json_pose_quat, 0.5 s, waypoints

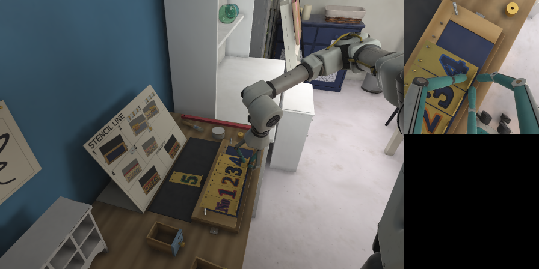R 378 -381 41, 15 -25 -96, -99 -9 -13, 20, tips 0 -18 200, 14 9 199, -12 8 199. Base. Camera 257 343 716, 32 -73 -60, -92 -39 -2
{"arm": {"position": [0.378, -0.381, 0.041], "rotation": [0.041, 0.723, -0.675, 0.142], "gripper": 0.020, "thumb": [0.000, -0.018, 0.200], "index": [0.014, 0.009, 0.199], "middle": [-0.012, 0.008, 0.199]}, "base": [0.000, 0.000, 0.000]}

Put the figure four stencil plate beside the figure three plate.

{"arm": {"position": [0.379, -0.380, 0.059], "gripper": 0.023, "thumb": [0.000, -0.015, 0.200], "index": [0.014, 0.008, 0.199], "middle": [-0.017, 0.009, 0.201]}}
